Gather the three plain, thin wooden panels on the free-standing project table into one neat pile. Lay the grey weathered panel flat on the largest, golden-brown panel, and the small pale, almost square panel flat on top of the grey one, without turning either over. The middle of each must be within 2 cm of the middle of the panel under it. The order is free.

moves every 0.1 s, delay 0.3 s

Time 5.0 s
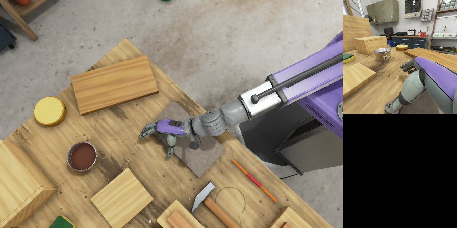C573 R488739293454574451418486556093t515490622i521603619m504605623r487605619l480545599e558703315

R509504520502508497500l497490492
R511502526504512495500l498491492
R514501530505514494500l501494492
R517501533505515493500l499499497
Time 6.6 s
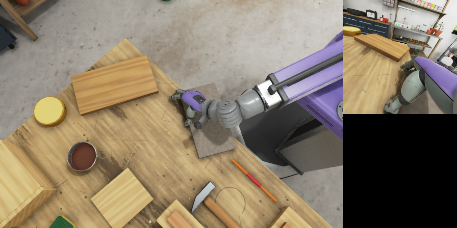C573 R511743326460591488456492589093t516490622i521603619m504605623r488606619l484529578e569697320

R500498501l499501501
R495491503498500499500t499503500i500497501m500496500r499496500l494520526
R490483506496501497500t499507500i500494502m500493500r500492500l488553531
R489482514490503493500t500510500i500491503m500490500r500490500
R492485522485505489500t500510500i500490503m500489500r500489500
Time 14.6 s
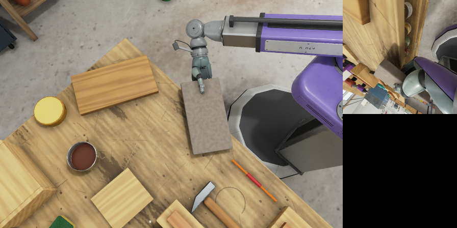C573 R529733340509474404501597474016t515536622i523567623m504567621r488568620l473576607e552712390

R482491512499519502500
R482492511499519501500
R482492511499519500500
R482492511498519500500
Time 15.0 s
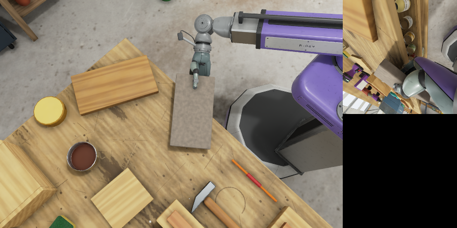C573 R523731344488475404493597475016t515536622i523567623m504567621r488568620l473576607e558710391

R482493512498519499500
R482493512499519499500
R482493512499519498500
R482492511499519498500
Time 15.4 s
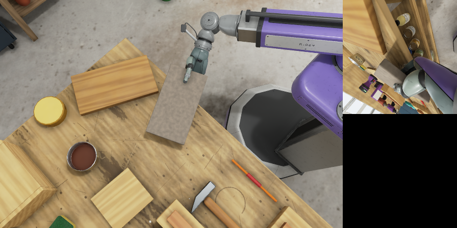C573 R513728349461474411486597478016t515536622i523567623m504567621r488568620l473576607e564708390

R482492511498519498500
R482493511499519498500
R482493511499519497500
R482493510500519497500
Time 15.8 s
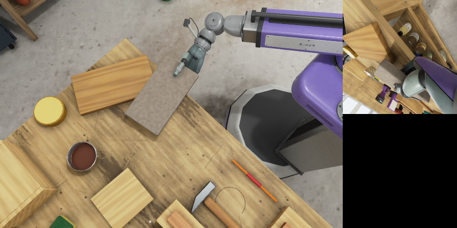C573 R505726354439476424484597482016t515536622i523567623m504567621r488568620l473576607e566705387

R483493508500518497500
R484495508501518497500
R487496509501518497500
R492497509501518498500
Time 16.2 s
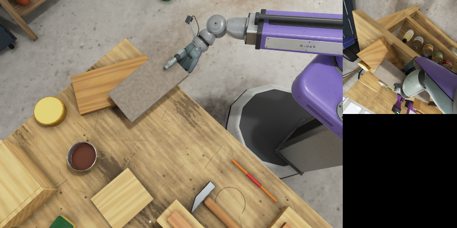C573 R497725358423478440484598486016t515536622i523567623m504567621r488568620l473576607e567702384

R496500508501515499500
R499506506501511500500
R500512504501507500500
R501514502
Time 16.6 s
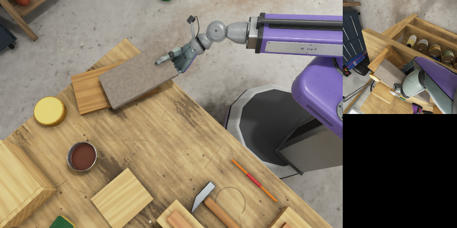C573 R491724363409484463486599492016t515536622i523567623m504567621r488568620l473576607e567699376

R501512501
hold
hold
R501499500500500501500
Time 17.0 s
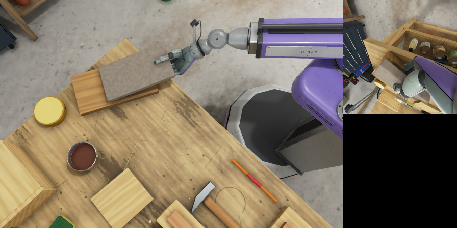C573 R491729365406485470486599495016t515536622i523567623m504567621r488568620l473576607e567703374

hold
hold
R501500500501500497500t504524489i499488497m500489496
R501502500503500492500t501508497i500496499m500496499
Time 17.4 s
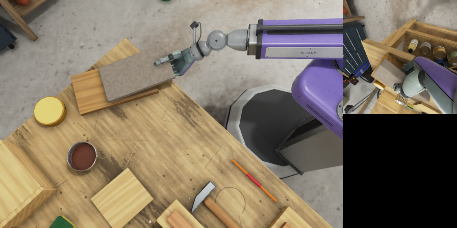C573 R491730365406485470486599495015t515537622i523567623m504567621r488568620l473576607e567704374

R500503500504500488500t500499500i500501500m500501500r500501500
R500504500504500487500l500501500
R500505500504500486500t500498500m500500499r500501500l500502500
R500505500505500486500t500498500i500501500m500500499r500501500
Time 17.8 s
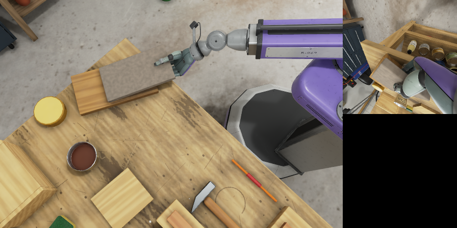C573 R491731365405493470493600498016t515537622i523568623m504568621r488569620l473576607e565701374

R500505500505501486500t500496500i500502500m500502500r500503500l500504499
R500504500505501486500t500491500i500507500m500507501r500506500l500505499
R499504500504500486500t500488499i499507500m500508501r500505500l500505499
R499504500504500486500t500489499i499505500m500506501r500502500l500505499
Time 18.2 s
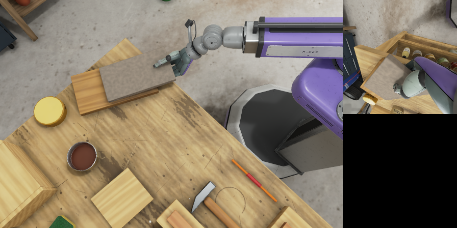C573 R490735365406513470512599504020t515535622i523570623m504569621r488570620l473578607e559696372

R499504500504500487500t500494500i499501500m500502501r500499500
R501503500503500488500i499499500m500500501
R506501502502500492500i499498500m500498500
R513500505501499496500i499497500m500498500l500499500
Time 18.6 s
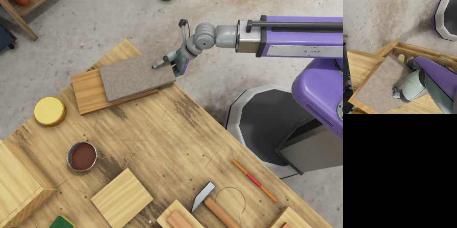C573 R490738365410532472531595510039t515523622i522577623m504577622r487575620l472585606e552692370

R520499507501499497500i500498500m500498500l500501500
R525499509500498497500t501504499i500499500m500500501r500498499
R527498509500498497500t501511498i500495500m500498500r500497499l500503499
R527498509501498497500t502518495i500491499m500496499r500500499l500501500
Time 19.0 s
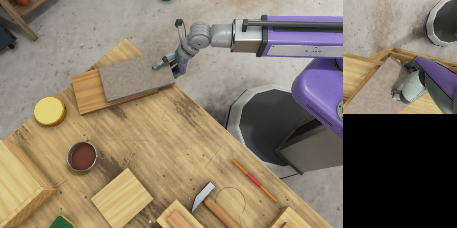C573 R492739366413541472539591513039t515521622i521575623m504576623r488574620l472586605e551690370

R518494507503499493500t501514496r500501500l500499500
R509489504504499489500t499491501i500502500m500499500l499491502
R501485501504500488500t499485504
R500484500504500489500
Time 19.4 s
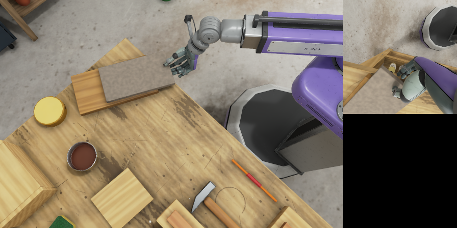C573 R504739369416546471543589515022t516534619i521569622m504573622r488572619l473588605e560688373

R499488500t500494501l500497501
Rt500499500
Rl501497501
R501500500500500500500
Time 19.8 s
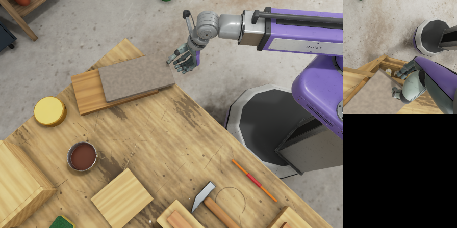C573 R505734370423558473555581519034t515523622i521572623m504573623r487573619l472579607e555682372

hold
R498499498500501500500l500499500
R491499493
R483499490500501500500
R477499491
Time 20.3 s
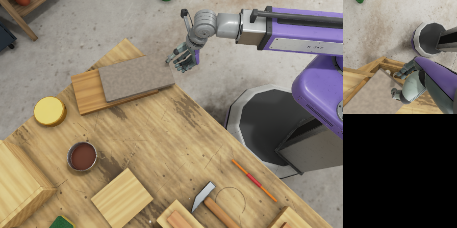C573 R505733370425560473557580520036t515522622i521573623m504573623r487573619l473576607e553681372

R474499493
R473499493
R473499493
R474499494
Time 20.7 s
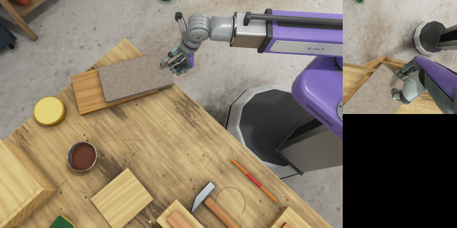C573 R497733367425560474557580519036t515522622i521573623m504573623r487573619l472576607e544680368

R477499495
R480499495500499500500
R485499496
R489499497
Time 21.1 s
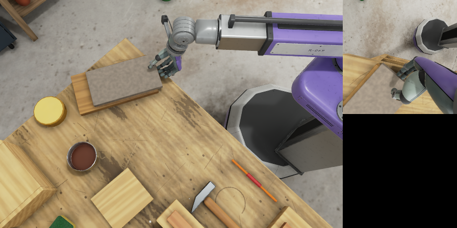C573 R488733364425560474557580520036t515522622i521573623m504573623r487573619l472576607e536680367

R494499498
R497499499
hold
hold
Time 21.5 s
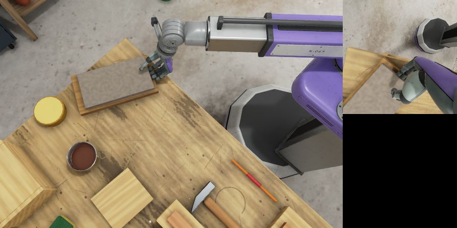C573 R480733362425561474557579520036t515522622i521573623m504573623r487573619l472576607e528680365

hold
R509494502501498501500
R516488501502495502500i500499501
R516485496506488505500
R509486489509481508500
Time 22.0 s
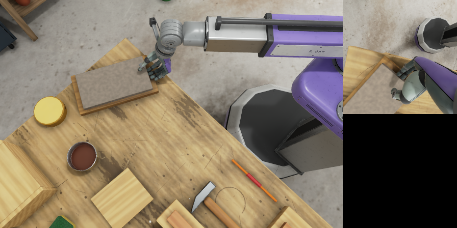C573 R480733362425561474557580520036t515522622i521573623m504573623r487573619l472576607e529680365

R504487483512477510500i500500499
R502487480513476511500
R501489477513476512500
R499491476512477513500
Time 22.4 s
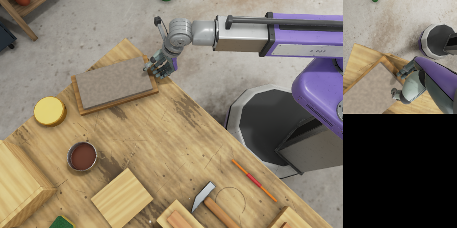C573 R485728359426558465545581538036t515522622i521572624m504573623r487573619l472576607e537677362

R497492474512476514500
R494493472512477515500
R492494469511477515500
R490495466511477515500
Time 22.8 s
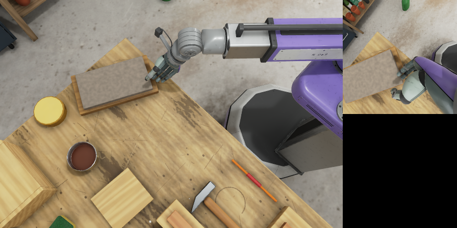C573 R484724349431553451515577562036t515522622i521573623m504573623r488573619l472576607e543678355

R489496464510477515500
R487497462510476516500
R486497461511476516500
R486498461512477515500
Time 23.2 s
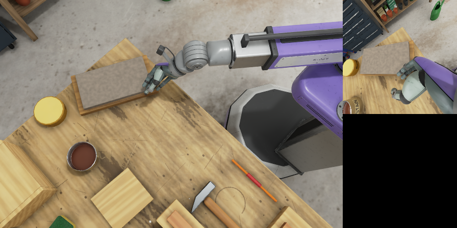C573 R481722338438550439483567573036t515522622i521573623m504573623r488573619l472576607e545680349

R486498460512477514500
R485498459513477514500
R485497460513478514500
R486498458514478514500
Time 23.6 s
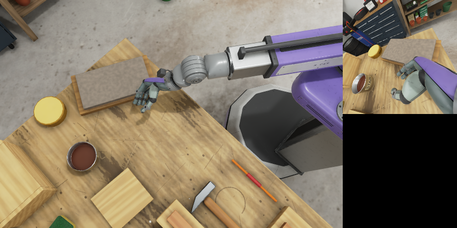C573 R475721319451549428443545569036t515522622i521573623m504573623r488573619l472576607e542686340

R486497458515478515500
R486497457515479515500
R486496457516479515500
R486495455516479515500
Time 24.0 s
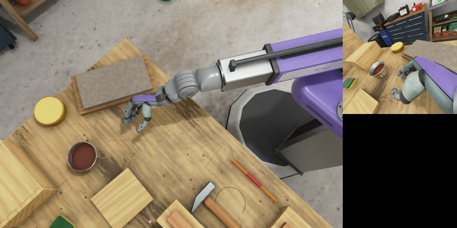C573 R470721302465556425417519553036t515522622i521573623m504573623r488573619l472576607e536689331

R485494454516480515500
R485495453515480515500
R485495452515480516500
R485496451515480516500
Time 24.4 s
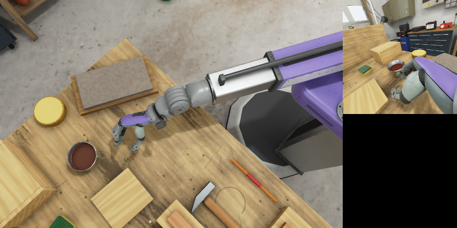C573 R465720287472565429405494531036t515522622i521573623m504573623r488573619l472576607e530690323

R486497453514480516500
R486497455514480516500
R487498458515480516500
R489499460515480517500
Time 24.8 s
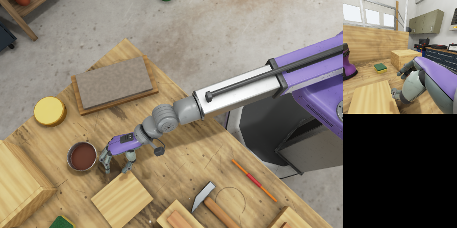C573 R458719266476576440406467496036t515522622i521573623m504573623r488573619l472576607e518690307

R490499464515480517500
R491498469514481517500
R493498473512483515500
R495498478510485514500
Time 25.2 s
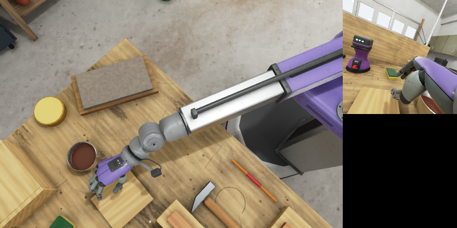C573 R453719249473582450421452463036t515522622i521573623m504573623r488573619l472576607e508690296

R497498484508488512500
R498497489506491509500
R500498494504495505500
R500498498
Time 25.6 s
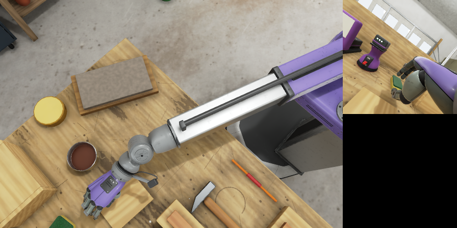C573 R449719239466584457443446438036t515522622i521573623m504573623r488573619l472576607e502690290

hold
hold
hold
hold
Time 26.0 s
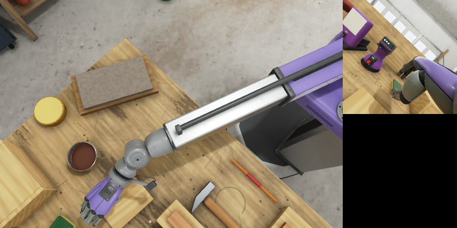C573 R449719237464584459451446432036t515522622i521573623m504573623r488573619l472576607e501690289

hold
R501499502
hold
hold
R500498501
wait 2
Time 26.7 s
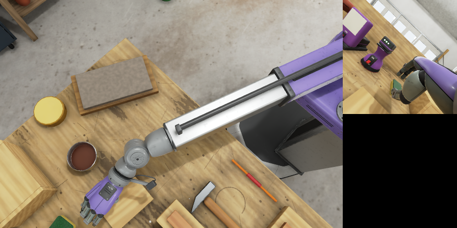C573 R449719237464584459450446432036t515522622i521573623m504573623r488573619l472576607e501690289

Rt514483500i500511500m500511500r500506500l500513497
Rt514482500l502513497
Rt513482500m500510500l501511497
Rt509484499i500505500l499507498
Rt508485498m500502500l497505498
Rt507487498i500502500l498505498
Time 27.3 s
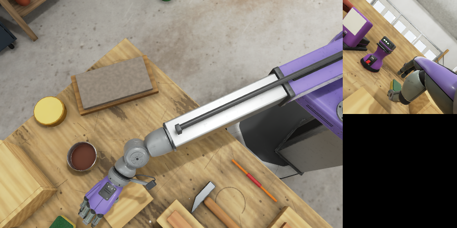C573 R449719237464584459450446432059t527508622i521582623m504582623r487578619l473587605e501689289

Rt507487496i500501500l498505498
Rt509491496l499505498
Rt511494496l499505498
Rt511498496l499505498
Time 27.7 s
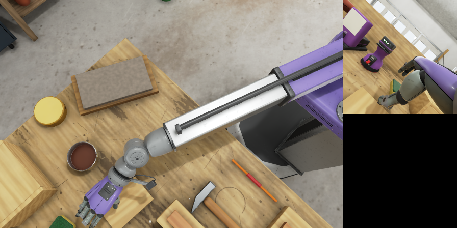C573 R449719237464584459450446432079t536491621i521585623m504585623r488579619l471593603e501689289

Rt512500496l499504498
Rt512500496l498504497
Rt512501496l498504497
Rt508503498i500504500m500501500l499503498
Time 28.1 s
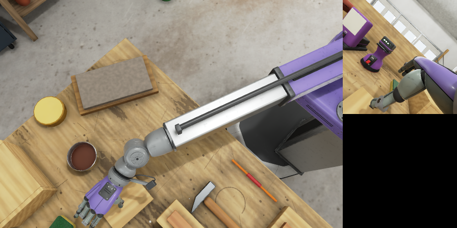C573 R449719237464584459450446432087t547484617i521586623m504585623r488579619l470598600e501689289

Rt521527496i501516496m500510500r500505500
Rt528567484i503533488m500533497r499517499l498504497
Rt511597470i505544475m500550486r497545488l496508494
Rt479595466i505539472m500551477r496548482l493514487
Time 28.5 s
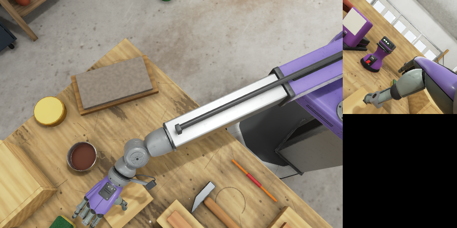C573 R449719237464584459450446432086t562486612i521588623m504585623r488579619l468603597e501689289

Rt469561477m501534478r496542476l495511490
Rt475526491
Ri500501499r499509492l499502498
Rt499500501i499487511m500495505r500500501l499500500
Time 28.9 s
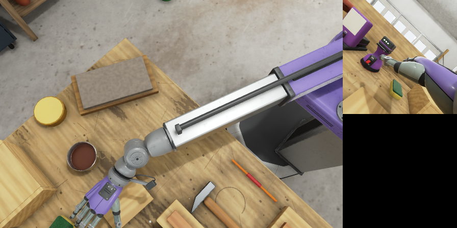C573 R449718237464584459450446432035t578588579i526635598m504639608r484625607l463614589e501689289

Rt502497502i498468518m500475516r501486511l500495504
Rt504495503i497457515m500458518r502467516l503480512
Ri498462507m500453511r503460513l505467512
Rr502465506l505468507
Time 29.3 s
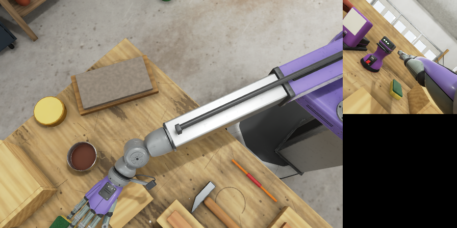C573 R449719237464584459450446432024t561601576i526634599m505645602r483638597l461618585e501689289

Ri499490499r501479501
Rm500494499r501490499
Rt500499501r501494499l501495499
Ri498495503m499494503r501495503l502496503
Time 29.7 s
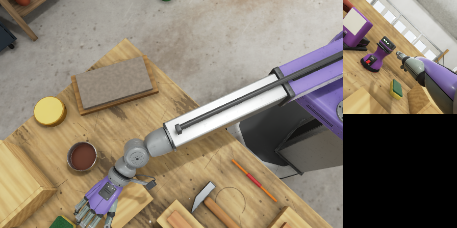C573 R449719237464584459450446432000t564596579i524591611m505596617r486595612l466584597e501689289

Rm499494503r501495503l503496503
Ri499495503m499494503r501495503l501503501
Ri499495503m500494503r501494503l498511499
Ri500494503r500494503
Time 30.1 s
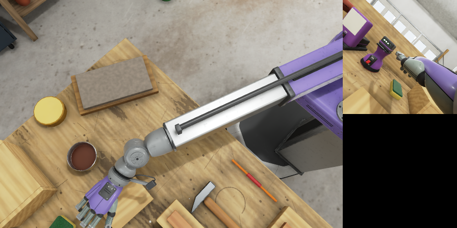C573 R449719237464584459450446432000t564595580i522587611m504591618r487587613l468577598e501689289

Ri500494502m500498502r500494503l497511498
Ri500494502m500500502r500496502l498511497
Ri500494502m500501501r500500502l498511497
Ri499494502l499508497
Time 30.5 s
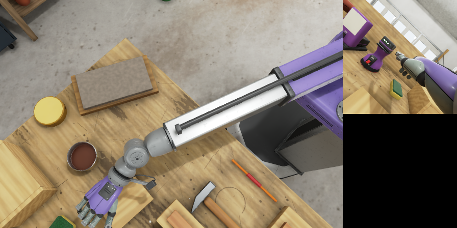C573 R449719237464584459450446432000t564595580i521581615m504584622r487580617l467587598e501689289

Ri499494502r500502501l499506498
Ri499494501l499505499
Ri500495501
Ri500498501l499504499
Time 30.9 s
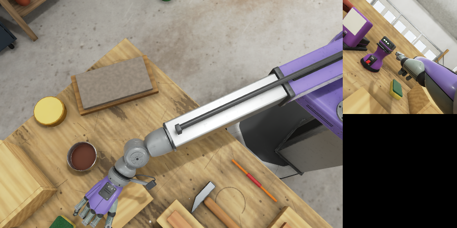C573 R449719237464584459450446432000t564595580i521573618m504585623r487579619l465598595e501689289

R501500500l499504498
R501503500i500502502l499505498e498505498
R501510501i500503502e499512498
R501518501i500503502l500503499e499521499
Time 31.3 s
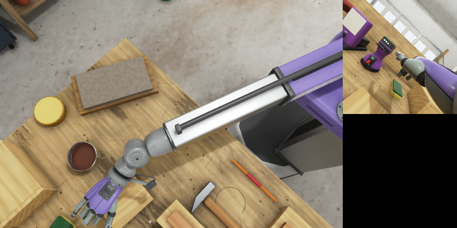C573 R449719237464584459450446432000t564595580i520568619m504585623r487579619l464604594e501690289

R500525501i500505501l499504498e499527499
R500526500i500505501l499504498e498528499
R501524501i500506501l499504497e499526499
R501524501l499504497e499526499
